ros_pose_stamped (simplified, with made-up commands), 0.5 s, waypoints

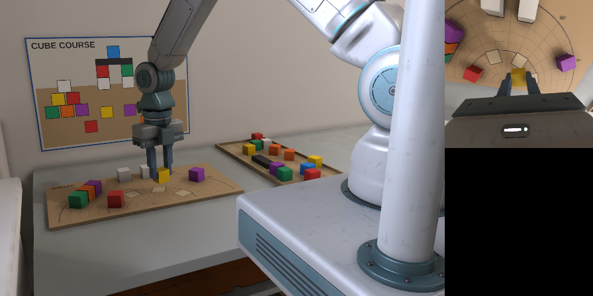R 537 228 62, 0 0 -100, 24 -97 0, 29. Base. Camera -318 469 382, 87 -41 -29, -43 -90 -1
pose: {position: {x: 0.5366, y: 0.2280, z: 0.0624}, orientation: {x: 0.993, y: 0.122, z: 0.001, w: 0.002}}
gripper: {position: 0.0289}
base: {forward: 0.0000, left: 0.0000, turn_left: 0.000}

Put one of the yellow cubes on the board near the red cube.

pose: {position: {x: 0.5577, y: 0.2943, z: 0.0510}, orientation: {x: 0.981, y: 0.191, z: 0.002, w: 0.000}}
gripper: {position: 0.0190}
